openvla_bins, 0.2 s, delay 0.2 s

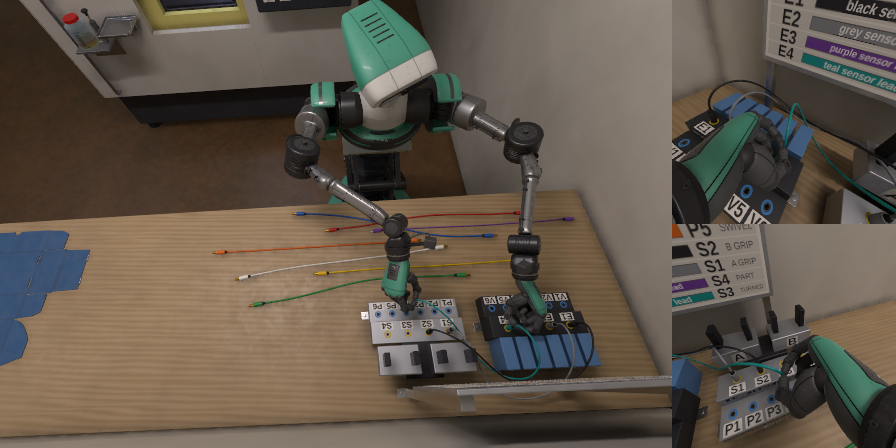R 211 210 850, 57 65 51, -55 76 -35, 0, tips 17 39 107, 20 52 109, 6 46 63, -10 43 55, -22 42 50. L 463 271 842, -44 80 41, -75 -58 33, 0, tips 17 -45 106, 18 -58 107, 6 -45 63, -10 -43 56, -22 -42 51. Base. Camera 1003, -5 -45 -89

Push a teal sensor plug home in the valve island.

128 128 128 128 128 128 0 128 128 128 128 128 128 128 128 128 128 128 128 128 128 128 128 130 131 128 128 128 0 128 128 128 128 128 128 128 128 128 128 128 128 128 128 128 128 128 128
